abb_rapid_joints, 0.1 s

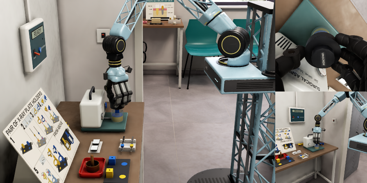R joints 29 45 48 115 -48 43 -79, 643 87 124, -1 2 -100, -60 80 3, 62, tips 0 -40 175, 30 33 177, 0 45 179, -30 33 177. Torso joints 543. Base. Camera 619 1759 787, -4 -94 -35, -100 5 -1
MoveAbsJ [29.3,45.0,48.0,114.5,-47.6,43.1,-79.2], vmax, fine, tool0;
g_MoveTo 61.7;
Set_thumb [0.0,-40.5,175.1];
Set_index [30.3,33.2,177.0];
Set_middle [0.0,44.5,178.5];
Set_ring [-30.3,32.5,177.2];
Set_torso [542.6];
Set_base [0.0,0.0,0.0];

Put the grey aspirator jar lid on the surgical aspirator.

MoveAbsJ [27.9,46.2,46.4,114.6,-49.0,41.7,-78.0], vmax, fine, tool0;
g_MoveTo 46.7;
Set_thumb [0.0,-15.5,168.1];
Set_index [30.3,22.8,174.8];
Set_middle [0.0,19.4,174.1];
Set_ring [-30.3,24.0,174.6];
Set_base [-0.1,0.0,0.0];
